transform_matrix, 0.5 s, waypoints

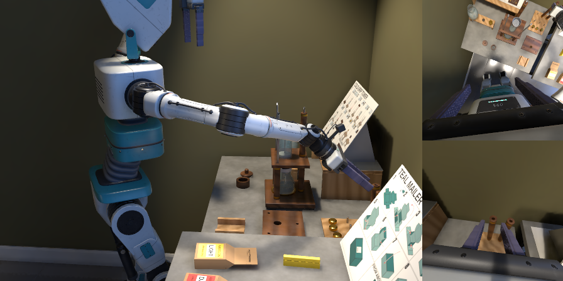R 692 -552 916, 67 -37 -64, -49 -87 0, 46. L 302 4 1351, 0 0 -100, 0 -100 0, 128. Base. Camera -253 -1577 1555, 34 88 -34, 93 -37 -3
right matrix: 0.558 -0.490 0.669 0.692 -0.317 -0.872 -0.374 -0.552 0.766 -0.004 -0.642 0.916; gripper: 0.046
left matrix: 1.000 0.001 0.002 0.302 0.001 -1.000 -0.001 0.004 0.002 0.001 -1.000 1.351; gripper: 0.128
base: 0.000 0.000 0.000

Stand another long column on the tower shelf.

right matrix: 0.558 -0.490 0.669 0.719 -0.317 -0.871 -0.374 -0.567 0.766 -0.004 -0.642 0.878
left matrix: 1.000 0.001 0.001 0.303 0.001 -1.000 -0.001 0.004 0.001 0.001 -1.000 1.351
